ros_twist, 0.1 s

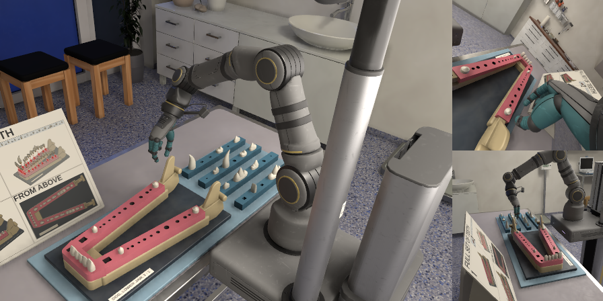R 455 71 976, 0 1 -100, 0 100 1, 14, tips 12 21 104, 13 58 105, 5 36 62. Base. Camera -247 708 1608, 51 -67 -54, -77 -64 7

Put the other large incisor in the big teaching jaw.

twist: {linear: {x: -0.180, y: -0.218, z: -0.030}, angular: {x: 0.00, y: 0.00, z: 0.00}}
gripper: {position: 0.014}
thumb: {thumb_x: 0.000, thumb_y: 0.000, thumb_z: 0.000}
index: {index_x: 0.000, index_y: 0.000, index_z: 0.000}
middle: {middle_x: 0.000, middle_y: 0.000, middle_z: 0.000}
cmd_vel: {linear: {x: 0.000, y: 0.000}, angular: {z: 0.00}}
